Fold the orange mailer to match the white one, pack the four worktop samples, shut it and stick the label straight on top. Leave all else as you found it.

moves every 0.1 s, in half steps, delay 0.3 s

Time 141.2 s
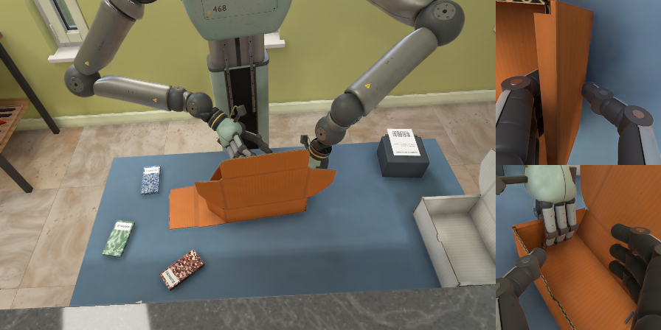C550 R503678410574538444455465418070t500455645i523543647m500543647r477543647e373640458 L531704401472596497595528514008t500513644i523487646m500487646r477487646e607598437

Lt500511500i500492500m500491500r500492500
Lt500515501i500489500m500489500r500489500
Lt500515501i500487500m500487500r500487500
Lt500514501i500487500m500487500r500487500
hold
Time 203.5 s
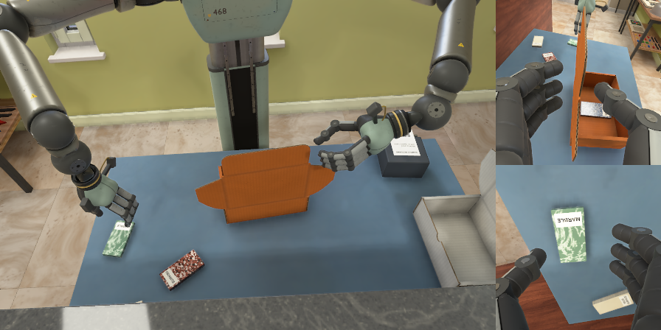C550 R401684365501600500599499487072t500454645i523544646m500544647r477544647e366581423 L539639379406531488485494599035t500527645i523475647m500475646r477475647e628595465

hold
hold
R502498501
R504498502
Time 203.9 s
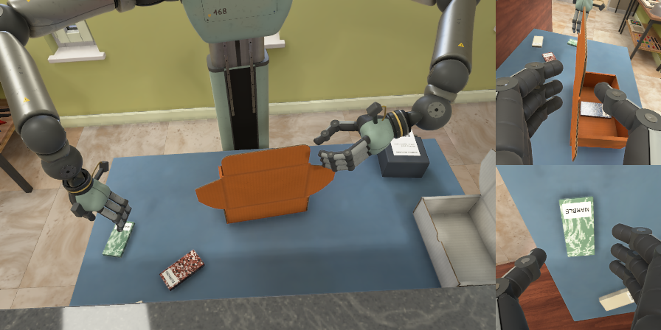C550 R400684365501600500599499487072t500454645i523544646m500544647r477544647e366581423 L539639379406531488485494599035t500527645i523475647m500475646r477475647e628595465

hold
hold
hold
R498528499499500497500e507506488
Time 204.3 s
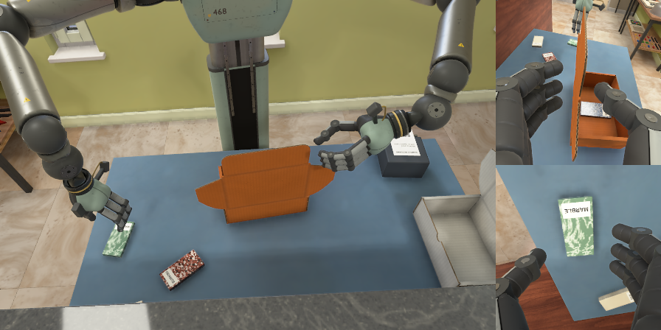C550 R401684365501600500599499487072t500454645i523544646m500544647r477544647e366581423 L539639379406531488485494599035t500527645i523475647m500475646r477475647e628595465

R497558497499498497500
R496570494499496497500
R496566494499494497500
R499556497
R499548502
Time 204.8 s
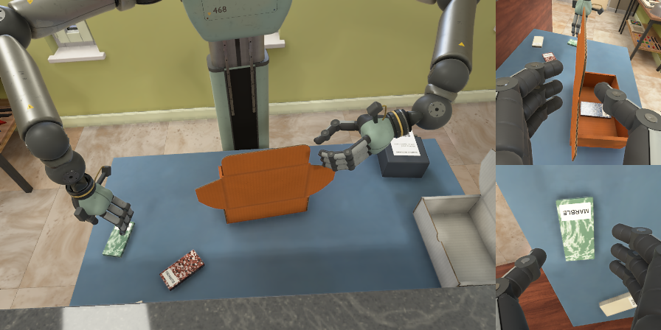C550 R400693364502600500599498488072t500454645i523544646m500544647r477544647e369584421 L539639379406531488485494599035t500527645i523475647m500475646r477475647e628594464

R500526504
hold
R499498502
hold
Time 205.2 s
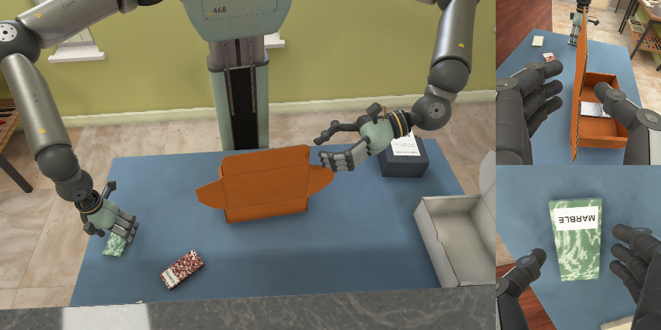C550 R400705363503600500599497490072t500454645i523544646m500544647r477544647e371589419 L539639379406531488485494599035t500527645i523475647m500475646r477475647e628594465

hold
R501502503
R501506503
R500506500
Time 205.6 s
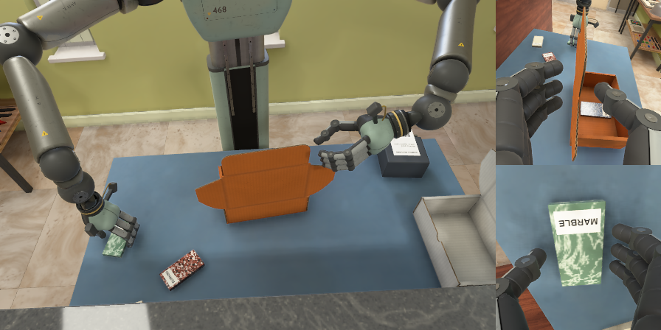C550 R400705363503600500599497490072t500454645i523544646m500544647r477544647e371589419 L539639379406531488485494599035t500527645i523475647m500475646r477475647e628594465

R500506500
R501498503
hold
hold
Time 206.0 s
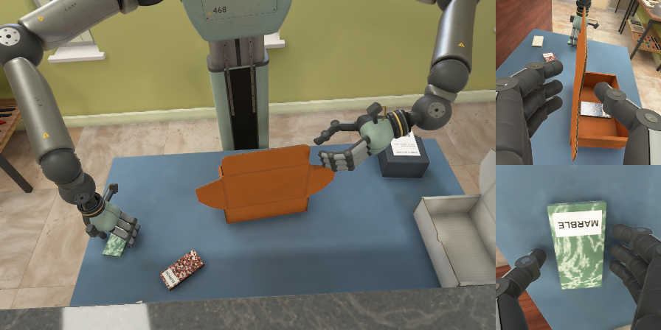C550 R400706363503600500599497490072t500454645i523544646m500544647r477544647e372590418 L539639379406531488485494599035t500527645i523475647m500475646r477475647e628594464

hold
hold
hold
Rt500501500i500499500
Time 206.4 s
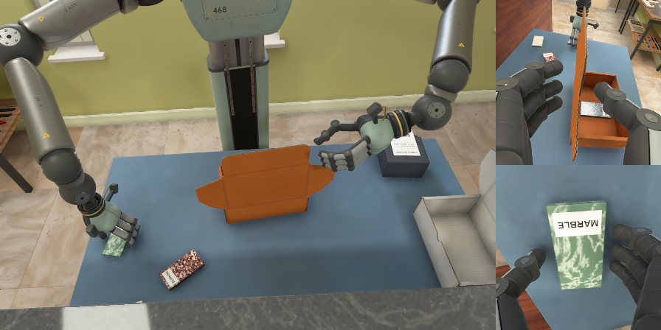C550 R400706363503600500599497490073t500454645i523544646m500544647r477544647e371590418 L539639379406531488485494599035t500527645i523475647m500475646r477475647e628594464

Rt500504500i500496500m500497500r500496500
R499500502t500508500i500493500m500493500r500493500
R499502502t500511500i500490500m500490500r500490500
Rt500512500i500488500m500488500r500489500
R504504502500500500500t500512500i500488500m500488500r500488500
Rt500512500i500488500m500488500r500488500
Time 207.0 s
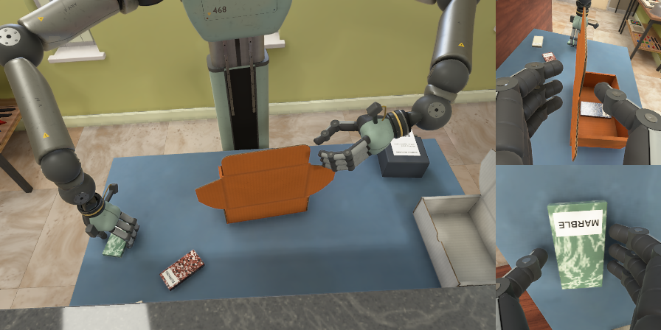C550 R400706363503600500599497490063t500458645i523538646m500539647r477538647e371590418 L539639379406531488485494599035t500527645i523475647m500475646r477475647e628594464

Rt500504500i500500499m500499500r500499500
Rt500513498i500498499m500498499r500498499
Rt500521495i500495498m500495498r500495498
Rt500522494i500492498m500492497r500491497
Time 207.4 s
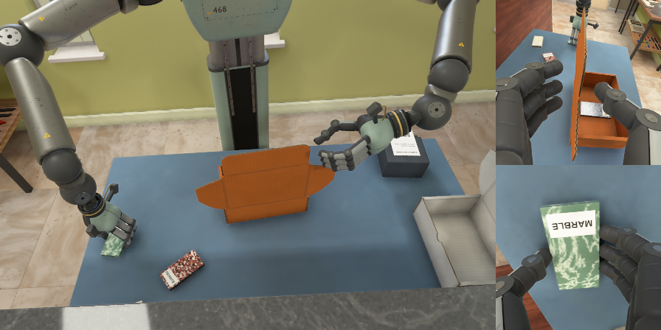C550 R400706363502600500599498490051t500462646i523530647m500530648r477530647e372590418 L539639379406531488485494599035t500527645i523475647m500475646r477475647e628594464

R501502503t500522494i500490498m500489497r500489497
R501490503t500521495i500489498
R501470503
R501434503
R504402506
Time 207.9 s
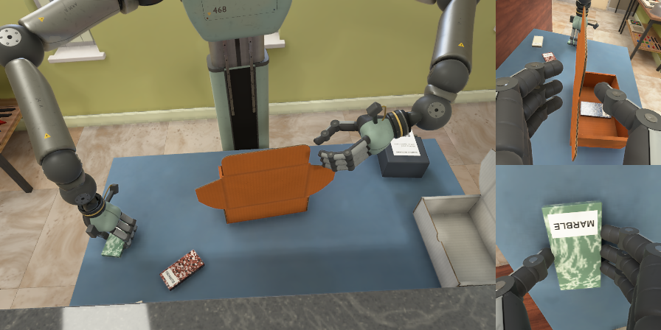C550 R400706363502600500599498490049t500465644i523531646m500531647r477531647e372590418 L539639379406531488485494599035t500527645i523475647m500475646r477475647e628594464

R518394514
R535408529500496500500
R559442545502494501500e498476505
R577474558502492501500e505486493
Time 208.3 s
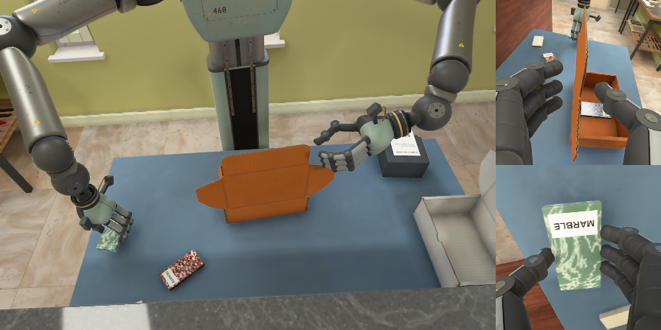C550 R401691364503600499599497490049t500465645i523531646m500531647r477531646e367582423 L539639379406531488485494599035t500527645i523475647m500475646r477475647e628594465

R586492564502490501500e513500486
R588498567500490500500e515502480
R588502567500492500500e523500473
R590502564500492500500
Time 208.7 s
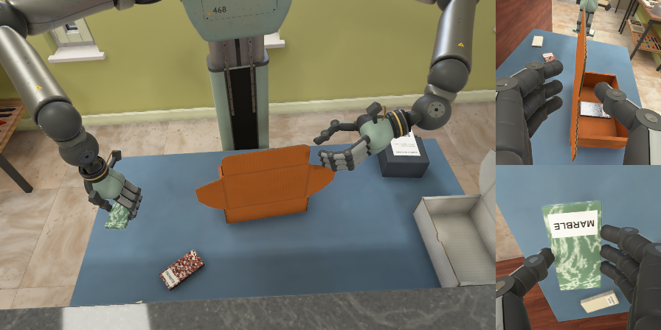C550 R414681374502600500600498495049t500465645i523531646m500531647r477531646e366579423 L539639379406531488485494599035t500527645i523475647m500475646r477475647e628594464

R596500555502490501500
R601498544500490500500
R605498531500490500500
R607498521501490498500e586504437
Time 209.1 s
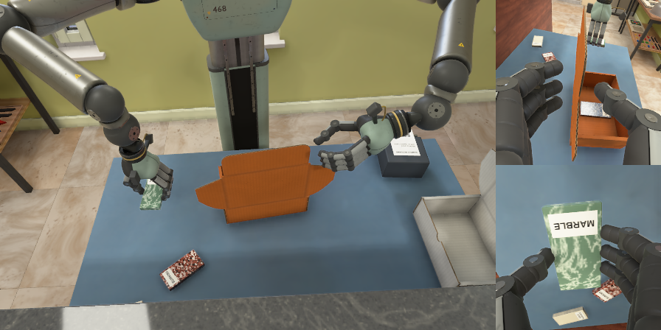C550 R434681388502600500600498502049t500465645i523531646m500531647r477531646e373580416 L539639379406531488485494599035t500527645i523475647m500475646r477475647e628594464

R607498514501492498500e596502440
R607496514500492500500e602504447
R607496514500492500500e603506455
R607498514500492500500e608502462
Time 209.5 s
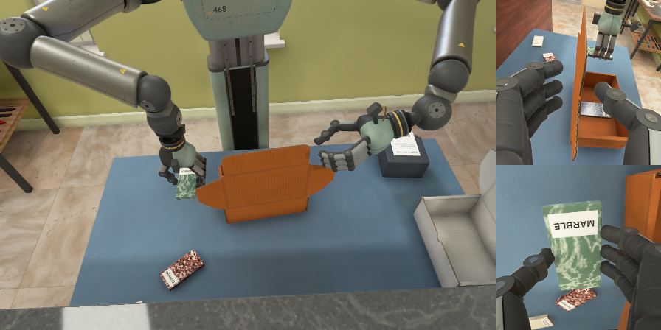C550 R457681394502600500600498509049t500465645i523531646m500531647r477531646e391581403 L539639379406531488485494599035t500527645i523475647m500475646r477475647e628594464

R607498514e614482469
R607498514e612484475
R606496512e609496487
R599496513
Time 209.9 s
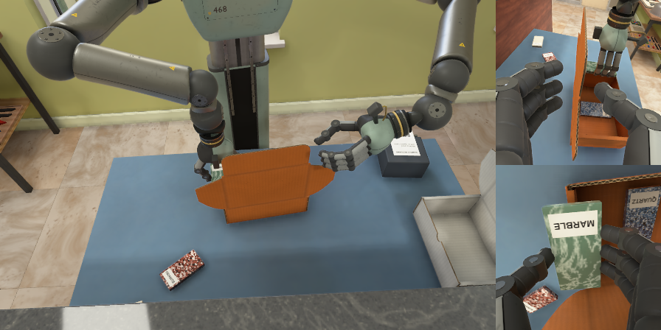C550 R481681397502600501599498514049t500465645i523531646m500531647r477531646e415580395 L540639379406531488485494599035t500527645i523475647m500475646r477475647e628594464

R560498509
R518498504
hold
R493496501
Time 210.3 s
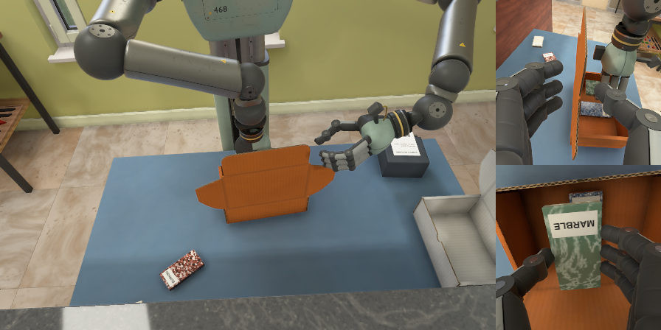C550 R503681399502600501599498515049t500465645i523531646m500531647r477531646e435581393 L540639379406531488485494599035t500527645i523475647m500475646r477475647e628594464

R495504502
R497536501
R499570502
R499578502
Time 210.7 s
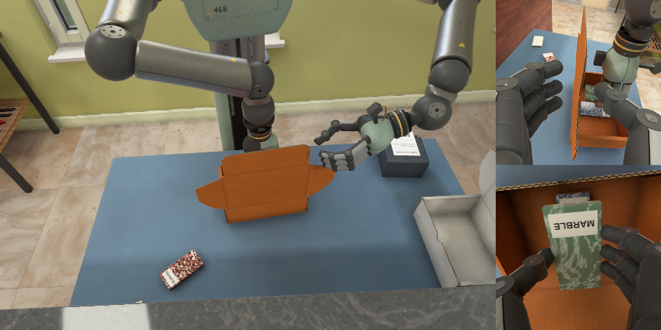C550 R504681399502600500599498514049t500465645i523531646m500531647r477531646e435581393 L539639379406531488485494599035t500527645i523475647m500475646r477475647e628594464

R496566500
R497546503
R498526504
R497510501
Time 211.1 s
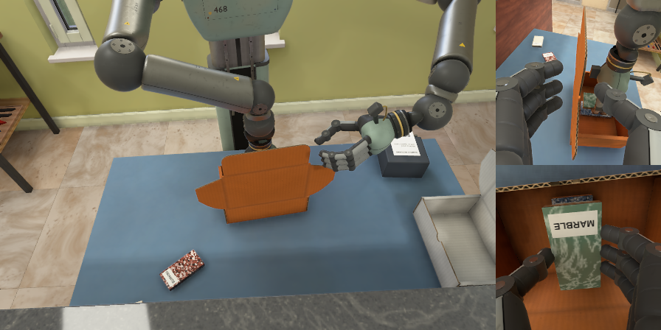C550 R504695399502600501599498514049t500465645i523531646m500531647r477531646e437591394 L540639379406531488485494599035t500527645i523475647m500475646r477475647e628594465

hold
hold
hold
hold
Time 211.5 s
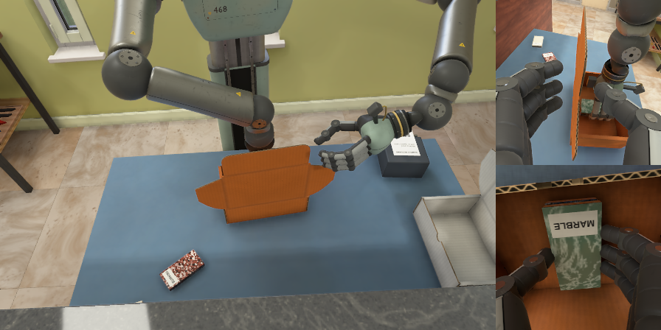C550 R504701399502600500599498515049t500465645i523531646m500531647r477531646e437594394 L540639379406531488485494599035t500527645i523475647m500475646r477475647e628594465

hold
hold
R497496503
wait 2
R497498501
hold
R497500501
R497504501
R498506504
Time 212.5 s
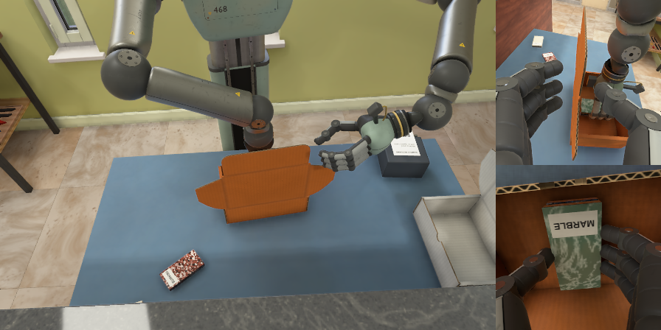C550 R504701399502600500599498515049t500465645i523531646m500531647r477531646e437594394 L540639379406531488485494599035t500527645i523475647m500475646r477475647e628594464

R498506504e504498500
R499506502
R497498501
hold
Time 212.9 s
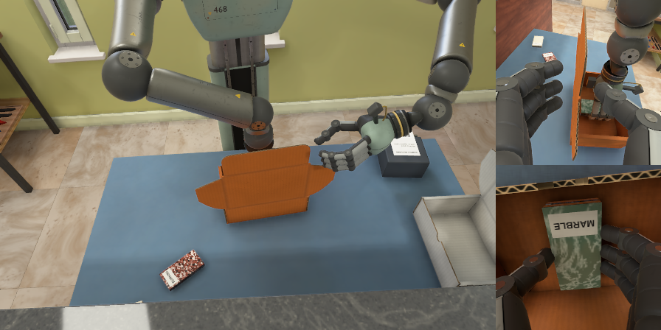C550 R504703399502600500599498514049t500465645i523531646m500531646r477531646e438594394 L540639379406531488485494599035t500527645i523475647m500475646r477475647e628594464

R497498501
hold
hold
hold
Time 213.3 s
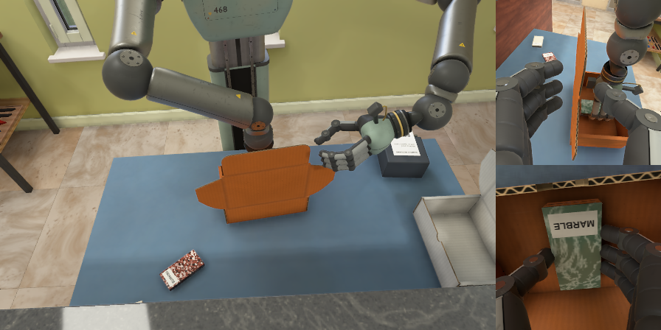C550 R504703399502600500599498514049t500465645i523531646m500531646r477531646e438594394 L540639379406531488485494599035t500527645i523475647m500475646r477475647e628594465

Rt500519495m500490498
Rt500509498i500495499m500495499r500495499
Rt500499500i500500501m500500501r500500501
Ri500501500m500501500r500501500
Ri500501500m500501500r500501500
Rt500500499i500501500m500501500r500501500
Rt500499500i500502500m500502500r500502500
Rt500495500i500506500m500506500r500506500
Rt500492501i500509500m500509500r500508500
Rt500494500m500507500r500507500
Rt500497500
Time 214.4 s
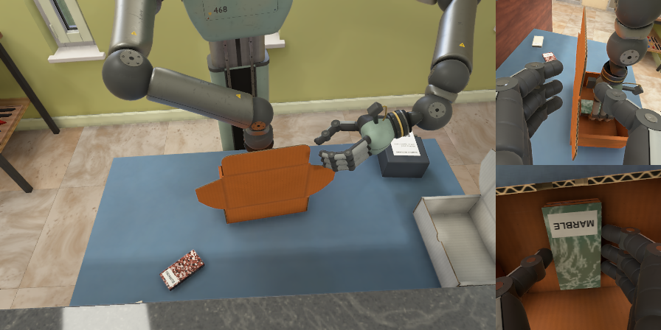C550 R504702399502600500599498514054t500462644i523533647m500533647r477534647e438594394 L540639379406531488485494599035t500527645i523475647m500475646r477475647e628594465

hold
hold
hold
hold
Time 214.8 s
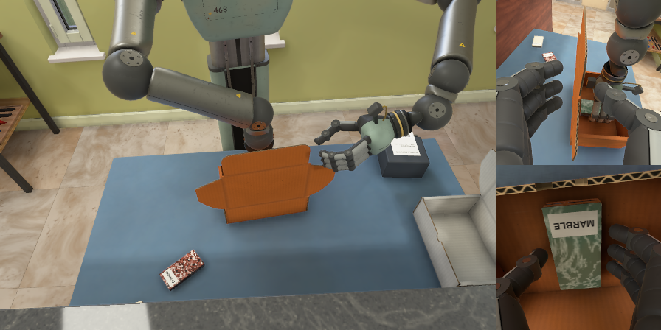C550 R504702399502600500599498515067t500456645i523542647m500541647r477541647e438594394 L540639379406531488485494599035t500527645i523475647m500475646r477475647e628594465

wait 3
R497452501t500498500i500502500m500503500r500503500
R495408502
R478398499i500502500
R454414500
R426446494
R406478491e408476505
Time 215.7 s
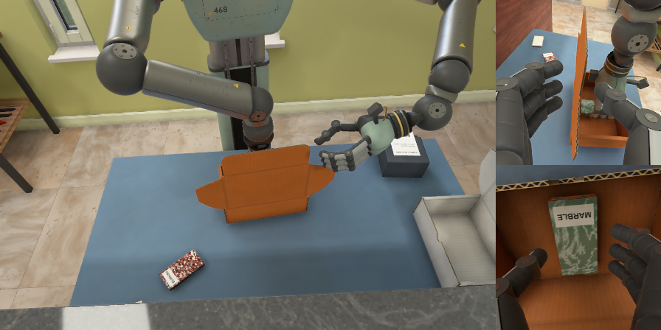C550 R502688399502600500599498515071t500455645i523543647m500543647r477543647e433585393 L540639379406531488485494599035t500527645i523475647m500475646r477475647e628594465

R393494490500504500500e400488515
R394498493500512500500e403494523
R394502493502522501500e400498528
R397500492502528501500e404496534
